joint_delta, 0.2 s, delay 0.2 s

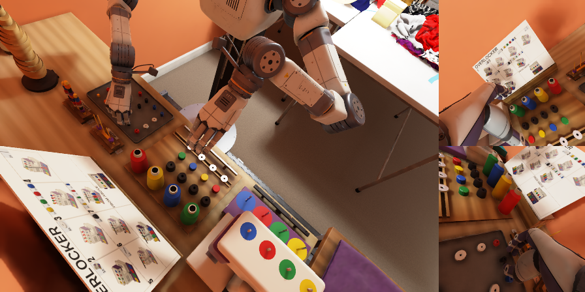R joints 40 29 -64 96 35 -56 21, 533 -37 812, 0 0 -100, 77 64 0, 23, tips 15 28 125, 24 66 125, 6 66 125, -10 40 66, -22 39 59. L joints 43 62 -30 126 55 -90 45, 500 290 1073, 0 0 -100, -100 0 0, 96, tips 15 12 123, 21 -106 124, 4 -106 125, -13 -107 122, -28 -104 102. Torso joints 745. Base. Camera 790 448 1550, -50 -19 -85, -65 73 22

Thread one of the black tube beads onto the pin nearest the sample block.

R495497498490496510497499t500499500i500500500m500499500r500500500l500500500 B500500500
